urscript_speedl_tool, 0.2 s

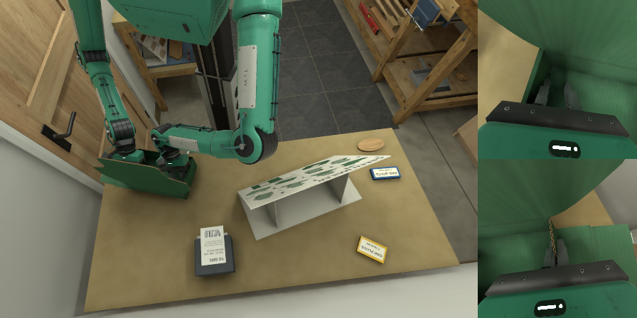R -479 857 372, -8 83 -56, -99 0 14, 2. L -280 854 338, 11 80 -59, -98 20 8, 29. Base. Camera 876, -5 89 46, 100 6 0

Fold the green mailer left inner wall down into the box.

speedl(in_tool([0.001, -0.004, 0.001, 0.00, 0.00, 0.00]), a=5) # right
rq_move(252) # right
speedl(in_tool([0.005, 0.030, -0.008, 0.01, -0.47, 0.11]), a=5) # left
rq_move(181) # left
set_base([0.000, 0.000, 0.00])
